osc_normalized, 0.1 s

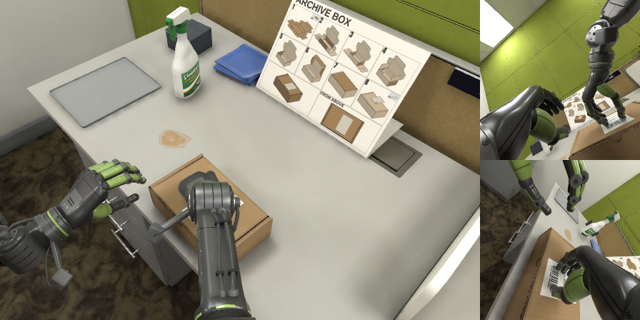R 534 -62 95, 21 -1 -98, 21 98 4, 30, tips 15 24 124, 21 69 125, 4 70 125, -12 69 122, -27 72 109. L 442 28 167, 88 -2 -47, -47 -2 -88, 30, tips 15 -24 124, 21 -69 125, 4 -69 125, -12 -69 121, -27 -71 110. Base. Camera 291 -443 781, 44 48 -76, 74 -67 1

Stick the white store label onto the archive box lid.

[-0.011, 0.001, -0.022, 0.000, 0.000, 0.000, 0.36, 0.000, 0.000, 0.000, 0.000, 0.000, 0.000, 0.000, 0.000, 0.000, 0.000, 0.000, 0.000, 0.000, 0.000, 0.000, 0.000, 0.000, 0.000, 0.000, 0.000, 0.000, 0.37, 0.000, 0.000, 0.000, 0.000, 0.000, 0.000, 0.000, 0.000, 0.000, 0.000, 0.000, 0.000, 0.000, 0.000, 0.000, 0.000, 0.000, 0.000]
